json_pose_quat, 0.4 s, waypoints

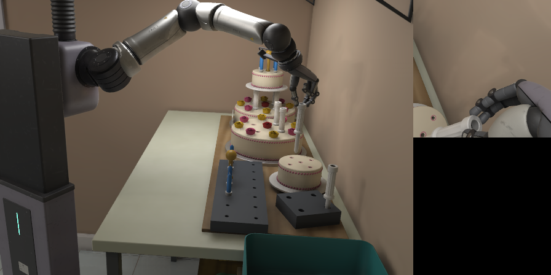R 306 -647 266, 0 0 -100, 77 -64 0, 16, tips 13 26 104, 20 54 105, 5 56 105, -8 36 47. Base. Camera -799 -1044 547, 80 51 -32, 54 -84 3
{"arm": {"position": [0.306, -0.647, 0.266], "rotation": [0.000, 0.904, 0.427, 0.001], "gripper": 0.016, "thumb": [0.013, 0.026, 0.104], "index": [0.020, 0.054, 0.105], "middle": [0.005, 0.056, 0.105], "ring": [-0.008, 0.036, 0.047]}, "base": [0.000, 0.000, 0.000]}

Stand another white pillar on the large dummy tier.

{"arm": {"position": [0.418, -0.524, 0.281], "rotation": [0.000, 0.800, 0.600, 0.000], "gripper": 0.001, "thumb": [0.015, 0.047, 0.096], "index": [0.018, 0.043, 0.102], "middle": [0.005, 0.045, 0.101], "ring": [-0.008, 0.035, 0.047]}}
